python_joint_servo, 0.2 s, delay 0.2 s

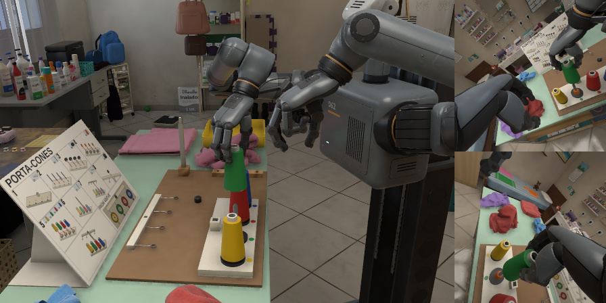R joints 81 48 -45 112 -109 89 -132, 457 42 257, 2 0 -100, 88 47 2, 35, tips 18 19 123, 26 71 125, 6 70 125, -14 43 57. L joints 97 117 -60 127 -67 75 -156, 390 219 341, 0 0 -100, -97 24 0, 34, tips 17 -21 124, 26 -72 124, 6 -73 125, -13 -40 66. Torso joints 559. Camera 749 888 623, -29 -88 -37, -95 32 -3
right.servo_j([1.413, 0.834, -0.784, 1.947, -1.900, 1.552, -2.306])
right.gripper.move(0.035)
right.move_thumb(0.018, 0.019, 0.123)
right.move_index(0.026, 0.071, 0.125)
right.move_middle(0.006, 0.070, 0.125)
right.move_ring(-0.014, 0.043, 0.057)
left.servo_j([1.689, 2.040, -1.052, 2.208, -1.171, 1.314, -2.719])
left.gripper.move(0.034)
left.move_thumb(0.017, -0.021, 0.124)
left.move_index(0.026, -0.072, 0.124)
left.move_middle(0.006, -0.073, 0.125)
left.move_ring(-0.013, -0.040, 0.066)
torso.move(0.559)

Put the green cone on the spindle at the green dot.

right.servo_j([1.365, 0.824, -0.819, 1.966, -1.938, 1.485, -2.332])
right.gripper.move(0.020)
right.move_thumb(0.019, 0.039, 0.118)
right.move_index(0.025, 0.061, 0.123)
right.move_middle(0.006, 0.060, 0.122)
left.servo_j([1.688, 2.046, -1.054, 2.209, -1.168, 1.311, -2.723])
left.move_ring(-0.013, -0.041, 0.066)
